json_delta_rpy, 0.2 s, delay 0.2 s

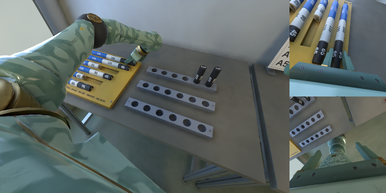R 399 -100 354, 0 0 -100, 0 -100 0, 110. L 566 499 35, -18 69 -70, 97 25 0, 29. Base. Head 38 52. Camera 144 46 470, 49 38 -79, 61 -79 0

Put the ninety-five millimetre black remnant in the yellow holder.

{"left": {"grip": 0.38}}
